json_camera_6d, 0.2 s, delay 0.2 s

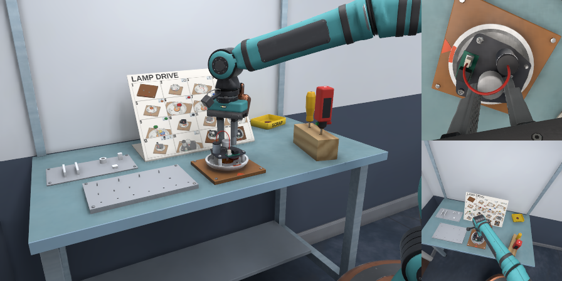R 50 -2 1007, 3 95 32, -88 -13 46, 29. Base. Camera 410, -3 -95 -32
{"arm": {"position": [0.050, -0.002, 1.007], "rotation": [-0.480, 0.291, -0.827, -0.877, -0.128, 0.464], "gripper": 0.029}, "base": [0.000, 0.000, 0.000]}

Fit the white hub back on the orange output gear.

{"arm": {"position": [0.050, 0.007, 1.010], "rotation": [-0.481, 0.291, -0.827, -0.877, -0.129, 0.464], "gripper": 0.000}, "base": [0.000, 0.000, 0.000]}
